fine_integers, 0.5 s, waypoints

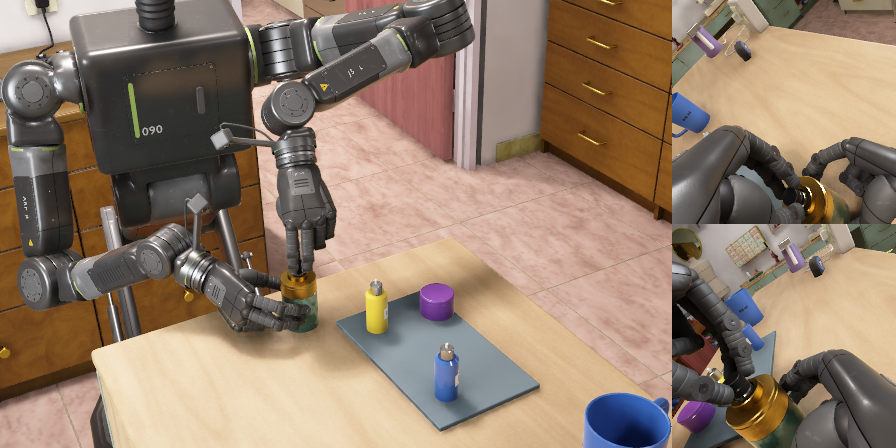R 509 94 40, 16 92 -35, 99 -17 0, 48, tips 15 11 124, 24 75 125, 6 74 125, -10 43 56, -21 42 51. L 507 101 111, 0 -1 -100, -99 10 0, 11, tips 16 -32 124, 24 -58 126, 6 -57 126, -10 -43 56, -22 -42 51. Camera 1627 -186 841, -83 26 -50, 32 95 -4
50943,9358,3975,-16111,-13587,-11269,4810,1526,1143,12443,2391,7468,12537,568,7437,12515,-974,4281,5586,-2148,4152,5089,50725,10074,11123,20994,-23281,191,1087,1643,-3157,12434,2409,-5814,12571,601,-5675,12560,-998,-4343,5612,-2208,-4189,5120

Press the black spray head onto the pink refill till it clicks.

50945,9346,3983,-16106,-13572,-11267,3275,1686,2595,12322,2327,6707,12430,639,6724,12341,-986,4298,5567,-2122,4103,5133,51338,12146,13101,19558,-24465,159,3051,1632,-2083,12436,2420,-7112,12576,595,-7071,12562,-998,-4343,5912,-2208,-4189,5420
